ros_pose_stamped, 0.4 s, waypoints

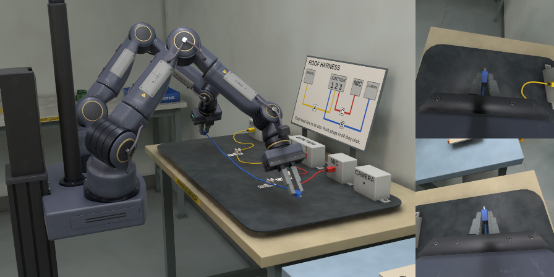R 514 -405 63, 8 -60 -80, -99 1 -11, 13. L 522 338 64, 9 60 -80, 99 -1 10, 13. Base. Camera -173 -1608 572, 33 91 -25, 94 -35 -3
right_pose: {position: {x: 0.5138, y: -0.4051, z: 0.0626}, orientation: {x: 0.653, y: -0.687, z: 0.257, w: 0.189}}
right_gripper: {position: 0.0128}
left_pose: {position: {x: 0.5221, y: 0.3384, z: 0.0637}, orientation: {x: -0.663, y: -0.677, z: -0.259, w: 0.186}}
left_gripper: {position: 0.0130}
base: {forward: 0.0000, left: 0.0000, turn_left: 0.000}

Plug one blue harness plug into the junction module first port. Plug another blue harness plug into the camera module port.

right_pose: {position: {x: 0.5294, y: -0.4791, z: 0.0879}, orientation: {x: 0.656, y: -0.685, z: 0.257, w: 0.189}}
right_gripper: {position: 0.0000}
left_pose: {position: {x: 0.5311, y: 0.2668, z: 0.0887}, orientation: {x: -0.661, y: -0.678, z: -0.260, w: 0.189}}
left_gripper: {position: 0.0000}
base: {forward: -0.0001, left: 0.0000, turn_left: 0.000}
